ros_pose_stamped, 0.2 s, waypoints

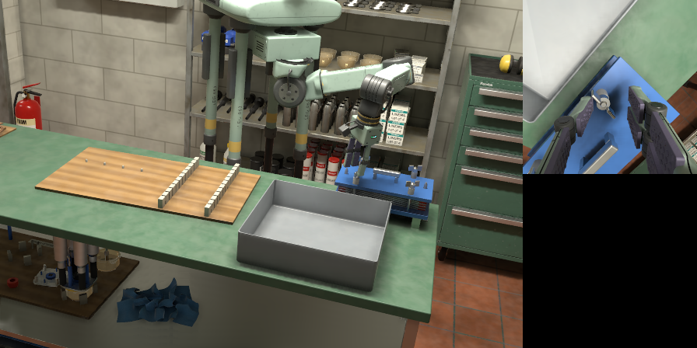R 659 -10 159, -15 1 -99, -99 2 15, 43. Base. Camera 1988 -1042 870, -80 43 -42, 45 89 7
pose: {position: {x: 0.6587, y: -0.0104, z: 0.1592}, orientation: {x: 0.698, y: -0.712, z: -0.053, w: 0.050}}
gripper: {position: 0.0430}
base: {forward: 0.0000, left: 0.0000, turn_left: 0.000}

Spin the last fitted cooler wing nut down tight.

pose: {position: {x: 0.6183, y: -0.0183, z: 0.1591}, orientation: {x: 0.697, y: -0.714, z: -0.047, w: 0.047}}
gripper: {position: 0.0436}
base: {forward: -0.0001, left: -0.0003, turn_left: -0.001}
